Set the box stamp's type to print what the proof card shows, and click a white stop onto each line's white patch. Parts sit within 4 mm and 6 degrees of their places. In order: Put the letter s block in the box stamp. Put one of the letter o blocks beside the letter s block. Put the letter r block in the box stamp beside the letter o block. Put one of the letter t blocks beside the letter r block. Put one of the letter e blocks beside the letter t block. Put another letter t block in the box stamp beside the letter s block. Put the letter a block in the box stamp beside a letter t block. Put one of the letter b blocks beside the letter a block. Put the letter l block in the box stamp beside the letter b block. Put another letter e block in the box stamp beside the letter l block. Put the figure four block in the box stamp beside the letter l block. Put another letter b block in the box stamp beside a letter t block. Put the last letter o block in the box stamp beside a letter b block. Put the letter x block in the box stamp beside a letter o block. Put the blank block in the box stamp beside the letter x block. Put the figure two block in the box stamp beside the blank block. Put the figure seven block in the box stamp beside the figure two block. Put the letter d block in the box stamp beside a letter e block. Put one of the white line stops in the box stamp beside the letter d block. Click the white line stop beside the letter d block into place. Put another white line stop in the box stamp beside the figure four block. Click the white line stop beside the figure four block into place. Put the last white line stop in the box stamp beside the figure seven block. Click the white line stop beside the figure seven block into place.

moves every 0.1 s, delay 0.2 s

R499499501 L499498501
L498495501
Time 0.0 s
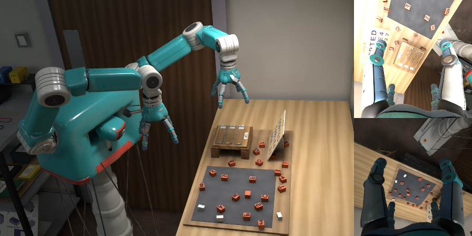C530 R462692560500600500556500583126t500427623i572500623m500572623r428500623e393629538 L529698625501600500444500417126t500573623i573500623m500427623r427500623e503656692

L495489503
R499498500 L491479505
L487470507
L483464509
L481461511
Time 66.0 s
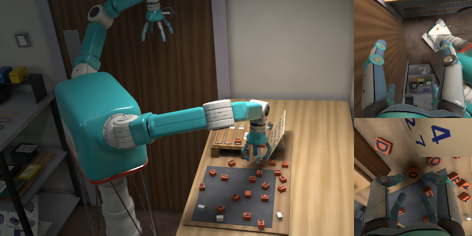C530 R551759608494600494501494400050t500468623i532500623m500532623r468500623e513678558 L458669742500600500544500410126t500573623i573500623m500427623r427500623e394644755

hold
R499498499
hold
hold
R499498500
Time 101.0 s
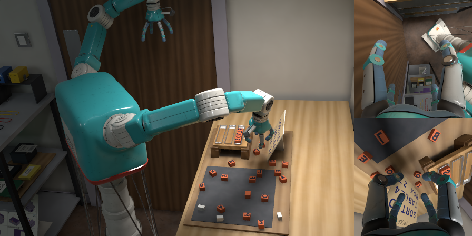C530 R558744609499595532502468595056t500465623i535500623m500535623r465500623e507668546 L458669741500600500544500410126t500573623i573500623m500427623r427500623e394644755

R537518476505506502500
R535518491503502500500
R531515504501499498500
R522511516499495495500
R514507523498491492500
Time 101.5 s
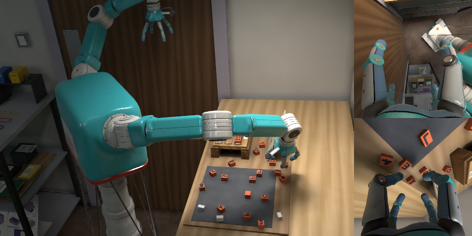C530 R575753595499591542515459590057t500465623i535500623m500535623r465500623e511682548 L459669741500600500544500410126t500573623i573500623m500427623r427500623e394644755

R507503523498489492500
R501501519498490493500
R499500511498494495500
R499499503499498498500
R499498500
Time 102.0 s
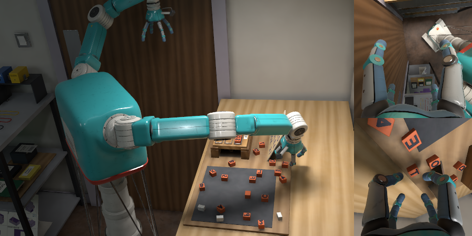C530 R583757605502592539497461592057t500465623i535500623m500535623r465500623e515690561 L459669742500600500544500410126t500573623i573500623m500427623r427500623e394644755

hold
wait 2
R499502500
R498506500
R497508501
R497509501
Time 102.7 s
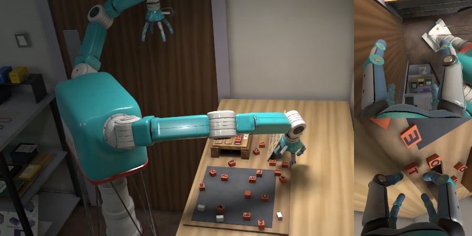C530 R583758606503592538495462592057t500465623i535500623m500535623r465500623e515690562 L458669742500600500544500410126t500573623i573500623m500427623r427500623e394644755

R497508500
R498505500500501499500t500504500i496500500m500495500r504500500
R499502500t500512500i488500500m500488500r512500500
R499500500500500500500t500512500i488500500m500488500r512500500
Rt500502499i497500499m500497499r503500499
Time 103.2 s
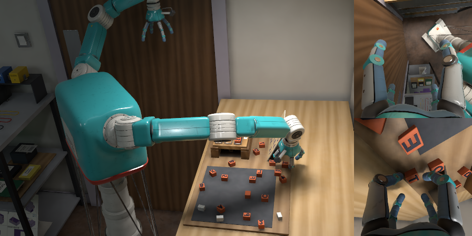C530 R582763606504592538495462592056t500466623i534500623m500534623r465500623e515692562 L459669742500600500544500410126t500573623i573500623m500427623r427500623e394644755

Rt500504498i493500497m500493497r507500497
Rt500507497i489500496m500490496r510500496
Rt500509497i487500496m500488496r512500496
Rt500509497i488500496m500491497
Rt500509497r505500498
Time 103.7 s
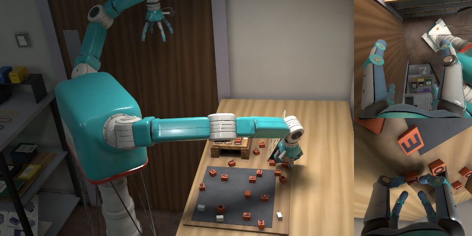C530 R582763606504592538495462592034t500475622i524500622m500522621r478500621e515692562 L459669742500600500544500410126t500573623i573500623m500427623r427500623e394644755

hold
hold
R499495499
R499492498
R500489498
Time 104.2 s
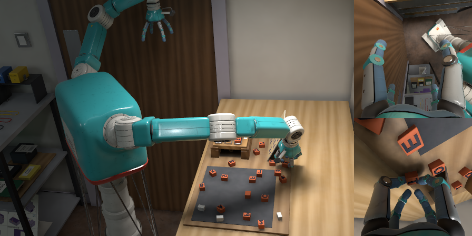C530 R582763606504592538495462592024t500475623i523500622m500513618r487500618e515692562 L459669742500600500544500410126t500573623i573500623m500427623r427500623e394644755

R502487496499497499500
R505488485498485494500
R504490476497471488500
R495490475494460484500e496484481
R483487480492453483500e495476475
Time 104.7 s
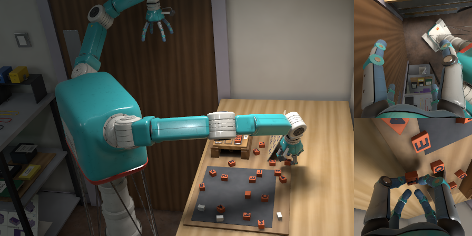C530 R583758602504593537478465591024t500475623i523500622m500513618r487500618e515690561 L459669742500600500544500410126t500573623i573500623m500427623r427500623e394644755

R471483490491449485500
R462481498489448488500
R455481507488448491500
R450481516488448493500
R447481524488447496500
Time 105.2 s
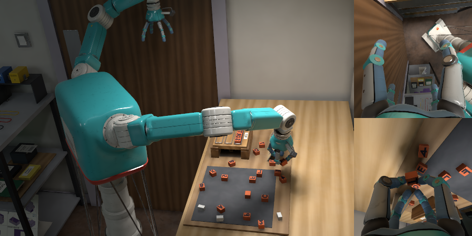C530 R569751596502598522408493538024t500475623i523500622m500513618r487500618e511678548 L459669741500600500544500410126t500573623i573500623m500427623r427500623e394644755

R446481529488447499500e498479516
R448483534488448501500
R450486536488448504500
R454489536489448507500
R460491534491448509500
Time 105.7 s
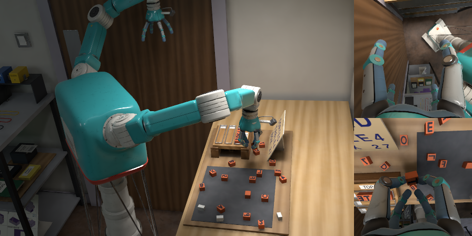C530 R542742612496600496418494443024t500475623i523500622m500513618r487500618e508666553 L458669742500600500544500410126t500573623i573500623m500427623r427500623e394644755

R467495531492448512500e501502542
R475500527493450514500e500506541
R486505519495458513500
R495508511497469510500i490499496
R499505505498483506500i490499496
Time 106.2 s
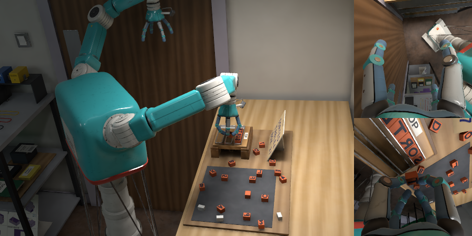C530 R524740629490596473503473404024t500475623i523500622m500513618r487500618e510666575 L458669742500600500544500410126t500573623i573500623m500427623r427500623e394644755

R499501501i490499496
Ri490499496
Ri490499496
Ri490499496
Ri490498496
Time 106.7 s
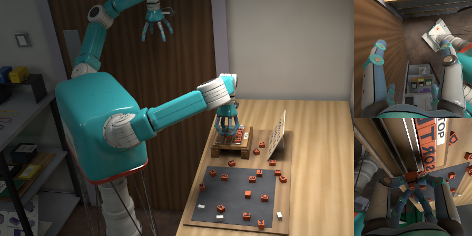C530 R524742631489594468525472407024t500475623i523500622m500513618r487500618e511670581 L458669742500600500544500410126t500573623i573500623m500427623r427500623e394644755

Ri490498496
Ri490498496
R500499500i490498496
R500502500499499501500i490498496
R500506501498499503500i490498496
R500508501498499502500i490498496
R500509500499499501500i490498496
R500507499i490498496
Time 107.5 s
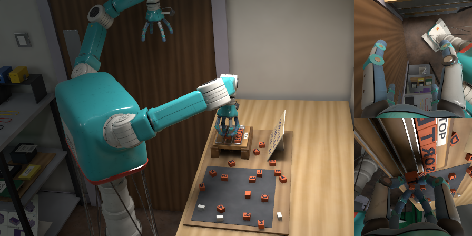C530 R524744631487593467527471408024t500475623i523500622m500513618r487500618e511672583 L458669742500600500544500410126t500573623i573500623m500427623r427500623e394644755

R499505498i490498496
R498504498i490498496
R499502498i490498496
R499501498i490498496
Ri490498496
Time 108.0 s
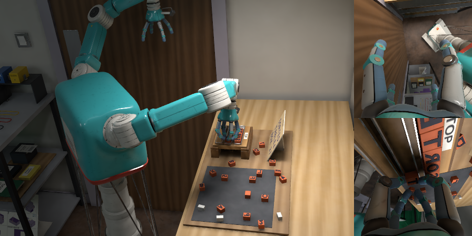C530 R524748631487593466527471408024t500476622i523500622m500513618r487500618e512674583 L459669742500600500544500410126t500573623i573500623m500427623r427500623e394644755

Ri489498496
Ri489498496
R499499499499500500500t500506498i492498497
R499499498t500502499i497499499
R498498497t500499500i501500500m500501500r499500500
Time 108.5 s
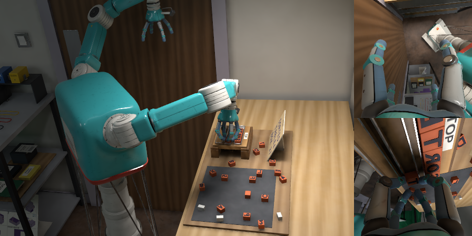C530 R524748630487593466527471408024t500476622i523500622m500513618r487500618e512674583 L458669742500600500544500410126t500573623i573500623m500427623r427500623e394644755

Rt500498500i502500500m500502500r498500500
R499498499t500497500i503500500m500504501r496500501
R499496500t500497500m500504501r496500501
R499494500i502500500
R500490500m500505501r495500501
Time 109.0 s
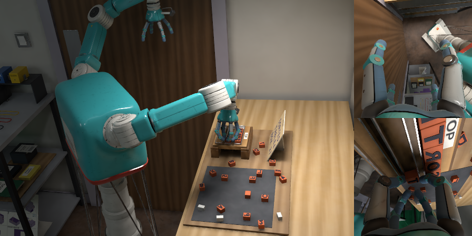C530 R524748630487593466527470409029t500473623i527500622m500515619r484500619e512673583 L458669742500600500544500410126t500573623i573500623m500427623r427500623e394644755

R499487497t500497500i503500500m500508501r492500501
R496487484503502499500i504500500m500511502r490500502
R494489469505504498500m500510503r490500503
R494494453506506496500i502500501m500508503r492500503
R493500443507507494500t500499500i501500501m500506502r494500502
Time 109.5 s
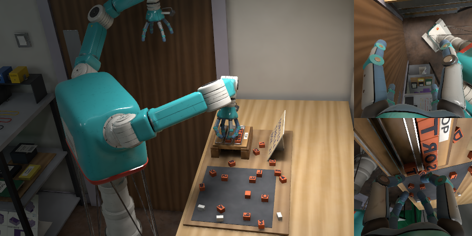C530 R523743627487594467526471408040t500469623i530500622m500523620r477500620e512670578 L459669742500600500544500410126t500573623i573500623m500427623r427500623e394644755

R492505436508509493500e486491425
R492509432509511493500e477495422
R492512430509512494500
R493514430509512494500
R494516431509512494500
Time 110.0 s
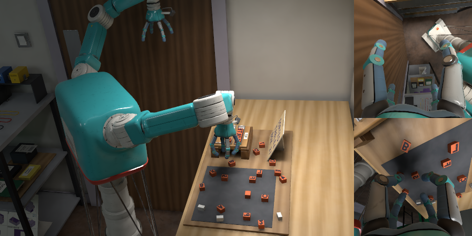C530 R519746593496599484506484401050t500468623i532500623m500532623r468500623e500666532 L459669742500600500544500410126t500573623i573500623m500427623r427500623e394644755

R494516434509511495500
R494516441508510496500
R495515449507509496500
R497512463505507497500
R498508476503504499500
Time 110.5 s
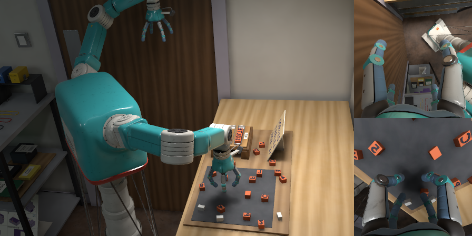C530 R515754561503600499486500401051t500468623i532500623m500532623r468500623e477671506 L458669741500600500544500410126t500573623i573500623m500427623r427500623e394644755

R499504488501502500500
hold
hold
hold
hold
